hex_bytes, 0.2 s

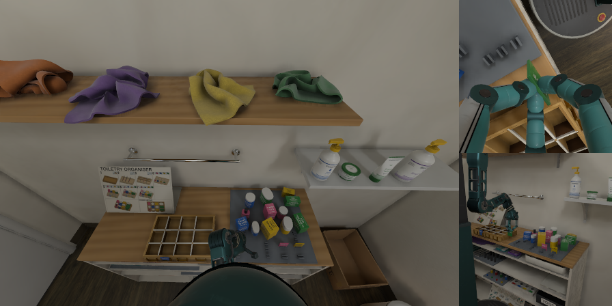R 12 826 203, -7 100 -5, -87 -9 -49, 0, tips 0 -7 151, 10 6 153, -6 3 151. Base. Head 8 44. Camera 943, 0 69 72, 100 0 0

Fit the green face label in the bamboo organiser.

6D7A698257CF7D8804DE7800800800800800800800800800800800800800800
